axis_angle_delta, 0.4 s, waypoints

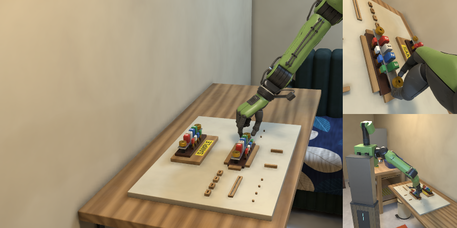R 270 -512 888, 3 -15 -99, 100 -9 4, 18, tips 15 24 125, 15 69 126, 7 44 70, -10 40 64. Base. Camera 1132 647 1491, -42 -84 -34, -89 46 -5

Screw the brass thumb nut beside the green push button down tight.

position: 0.0 0.0 0.0; rotation: -0.44 0.06 0.89 1.1; gripper: 1.4; thumb: 0.0 0.4 0.0; index: 0.0 -0.4 0.0; middle: -0.1 0.0 0.5; ring: 0.0 0.0 0.2
base: 0.0 0.0 0.0
